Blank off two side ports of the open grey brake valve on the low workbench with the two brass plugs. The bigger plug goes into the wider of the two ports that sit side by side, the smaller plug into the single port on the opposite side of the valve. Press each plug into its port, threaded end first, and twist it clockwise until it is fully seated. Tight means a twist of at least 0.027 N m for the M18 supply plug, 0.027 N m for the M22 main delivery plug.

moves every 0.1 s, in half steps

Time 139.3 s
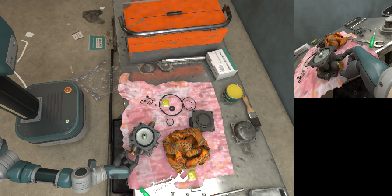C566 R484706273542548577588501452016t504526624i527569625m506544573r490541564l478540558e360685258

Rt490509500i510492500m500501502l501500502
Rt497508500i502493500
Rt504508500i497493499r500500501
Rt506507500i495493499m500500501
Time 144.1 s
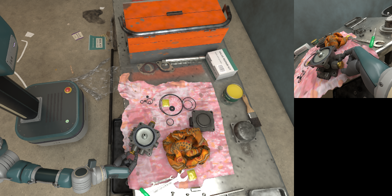C566 R484707274542548577588501452008t504531625i526564625m506545576r490541568l479540561e360685258

Rt511502499i492498499
Rt510503498i492497498
Rt509504498i493496498
Rt507505499i496495499
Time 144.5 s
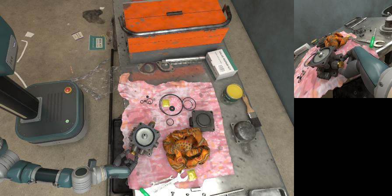C566 R484707274542548577588501452012t514528624i516566625m506545576r490541568l479540561e360685258

Rt504498500i498502500
Rt502495500i499505500
Rt500495500i500505500
Rt494498500i506503500
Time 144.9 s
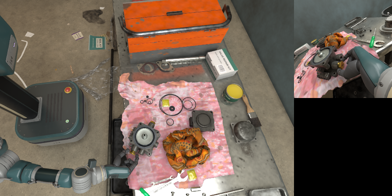C566 R484706274542548577588501452019t516524624i515571625m506545576r490541568l479540561e360685258

Rt486502500i513498500
Rt483507500i516493500
Rt487509500i512491500
Rt495509500i504492500
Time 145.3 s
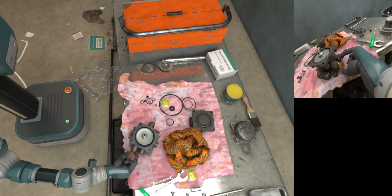C566 R484706274542548577588501452011t498529625i532565625m506545576r490541568l479540561e360685258

Rt503508500i498493499
Rt506508500i495493499
Rt507504500i496495499
Ri496496499
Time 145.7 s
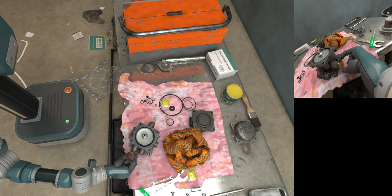C566 R484706273542548577588501452004t500534625i530561625m506545576r490541568l479540561e360685258

Rt507502499i496497498
Rt508502499i495498498
Rt509502499i493499498
Rt510502499i492498499
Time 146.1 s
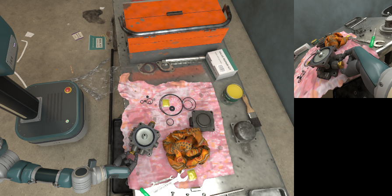C566 R484707274542548577588501452008t504531624i526564625m506545576r490541568l479540561e360685258

Rt511503499i492497499
Rt510504499i493496499
Rt508505499
Rt504499500i497501500
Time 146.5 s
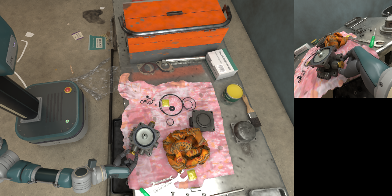C566 R484707274542548577588501452012t515528625i515567625m506545576r490541568l479540561e360685258

Rt503496500i499504500
Rt502495500i499505500
Rt497497500i503504500
R500500502t489500500i510500500
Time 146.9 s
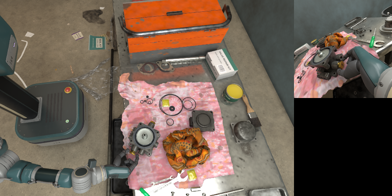C566 R484706274542548577588501452020t514524625i517571625m506545576r490541568l479540561e360685258

Rt483505500i515495500
Rt484508500i515492500
Rt492509499i508492499
R498498502t500509499i500492499
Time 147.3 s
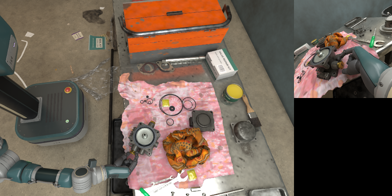C566 R484707274542548577588501452007t497532624i533563625m506545576r490541568l479540561e360685259

Rt505508500i495493499
Rt506506500i495494499
Rt506503500i496496499
Rt507502500
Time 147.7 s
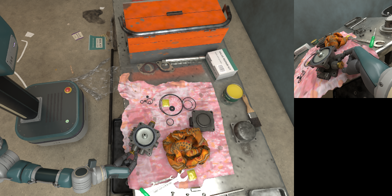C566 R484707274542548577588500452004t500534624i530561625m506545576r490541568l479540561e360685258

Rt508501500i496498499
Rt509501500i494498499
Rt510501499i492498498
Rt511502499i492497498
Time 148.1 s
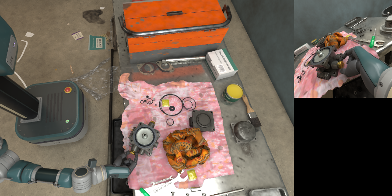C566 R484707274542548577588501452010t507530625i523565625m506545576r490541568l479540561e360685259

Rt511503499i493496499
Rt509504499i494496499
Rt507505499
Rt503498500i498503500
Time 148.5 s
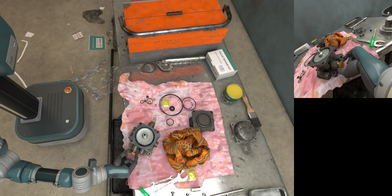C566 R484707274542548577588501452013t516528625i515566625m506545576r490541568l479540561e360685259

Rt502495500i499505500
Rt499495500i501505500
Rt492498500i507502500
Rt485503500i514497500
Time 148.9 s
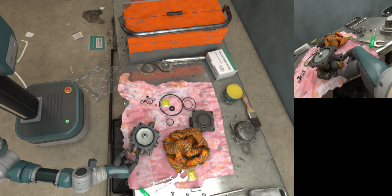C566 R484707274542548577588501452019t511524625i520571625m506545576r490541568l479540561e360685259

Rt483508500i516493500
Rt489509499i511491499
Rt497509499i503492499
Rt504508500i497493499
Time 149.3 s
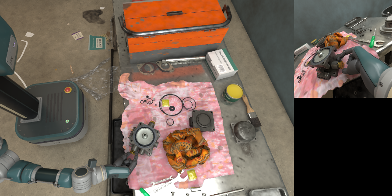C566 R484707274542548577588501452004t498534624i533561625m506545576r490541568l479540561e360685259

Rt506507500i495493499
Rt506504500i496495499
Rt506503500i496496499
Rt506502500i495497499
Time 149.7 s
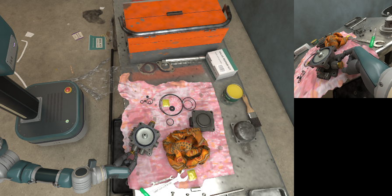C566 R484707273542548577588501452004t501534625i530561625m506545576r490541568l479540561e360685258

Rt507502500i495498499
Rt508501499i494498498
Rt509502499i494498498
Rt509502499i494497498
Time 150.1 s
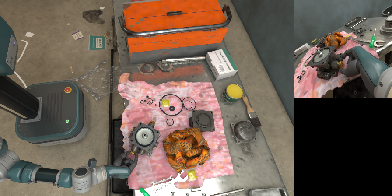C566 R484707274542548577588501452010t506530624i524565625m506545576r490541568l479540561e360685259

Rt508503499i495496499
Rt507504499i496496499
Rt502498500i498502500
Rt500495500i500504500
